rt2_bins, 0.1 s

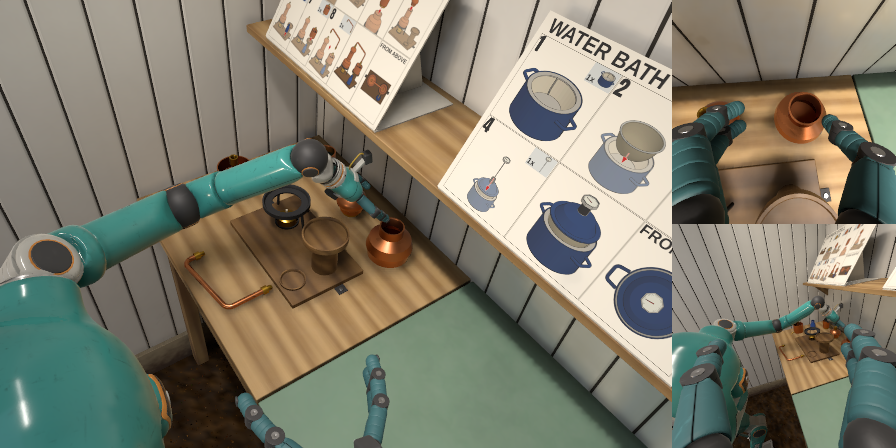R 311 -222 415, 21 98 -6, 97 -22 -10, 126, tips 0 -75 146, 12 74 147, -12 74 147. L 740 212 148, 67 -8 -74, -13 -99 0, 86, tips 0 52 145, 12 -51 146, -12 -51 146. Base. Camera 149 -467 966, 42 57 -71, 83 -55 5

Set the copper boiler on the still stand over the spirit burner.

0 128 128 128 128 128 128 0 128 128 128 128 128 128 128 128 128 128 126 126 128 128 128 81 128 128 128 128 128 128 128 128 128 128 128 128
